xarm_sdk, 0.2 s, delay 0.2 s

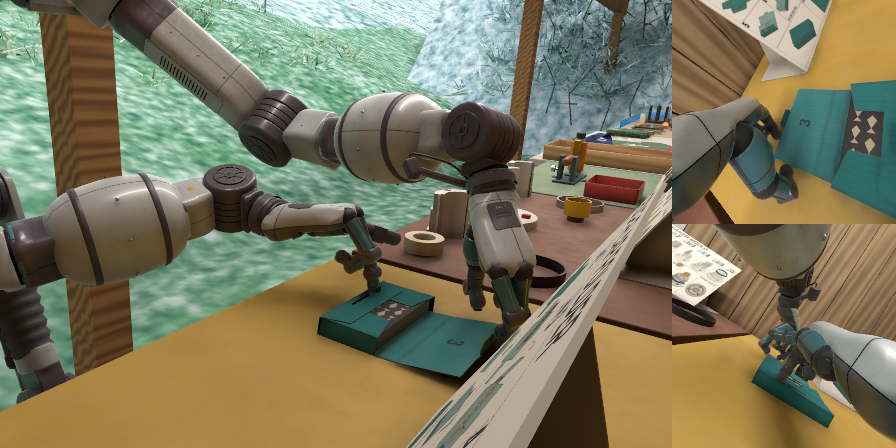R 654 282 37, 65 8 -76, 75 9 65, 0, tips 75 104 111, 26 61 153, 9 54 93. L 824 318 19, 0 13 -99, -73 68 9, 31, tips 24 -23 135, 24 -95 137, 8 -54 93. Base. Camera 1030 -337 335, -55 78 -28, 81 59 5
right.set_servo_cartesian([654.2, 281.6, 36.8, 139.4, -0.5, 96.9])
right.set_gripper_position(0)
right.move_thumb(74.9, 104.1, 111.1)
right.move_index(25.6, 61.1, 153.4)
right.move_middle(8.6, 54.0, 92.8)
left.set_servo_cartesian([823.7, 318.4, 18.9, 174.9, 5.2, -133.6])
left.set_gripper_position(220)
left.move_thumb(23.8, -23.2, 134.8)
left.move_index(23.9, -94.6, 137.0)
left.move_middle(8.2, -54.0, 92.9)
base.move(0.0, 0.0, 0.0)

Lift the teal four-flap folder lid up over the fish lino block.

right.set_servo_cartesian([654.9, 280.5, 29.3, 139.8, -0.2, 96.8])
right.move_thumb(35.7, 51.8, 96.2)
right.move_index(26.1, 49.6, 149.5)
right.move_middle(8.6, 54.0, 92.7)
left.set_servo_cartesian([820.9, 317.8, 32.7, 174.8, 5.1, -133.8])
left.set_gripper_position(215)
left.move_thumb(24.3, -22.5, 135.0)
left.move_index(23.9, -92.4, 135.5)
left.move_middle(8.3, -54.1, 93.0)
base.move(-0.1, 0.0, 0.0)
